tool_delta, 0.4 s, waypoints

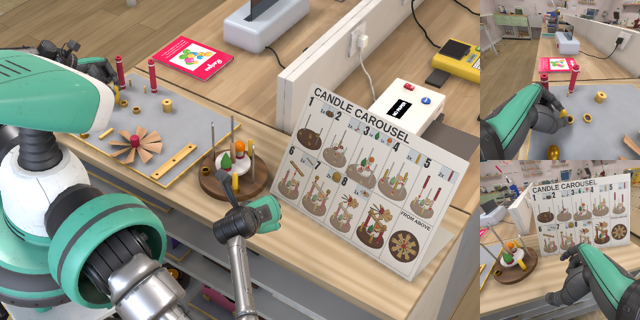R 19 1154 1093, -27 74 61, 91 -1 42, 51, tips 15 1 124, 15 92 126, 6 44 74, -10 40 66, -21 39 60. L -365 1215 1625, 58 77 -28, -44 0 -90, 3, tips 15 -33 125, 16 -59 127, 6 -44 74, -10 -40 66, -22 -39 59. Base. Camera 1277, 0 68 74, 100 1 0

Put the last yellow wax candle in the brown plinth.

R500500500500500500499t500500500i500500500m500500500r500500499l501500500 L520504489501500499497t502484494i503516493m500500496r500500496l501499497 B500500500
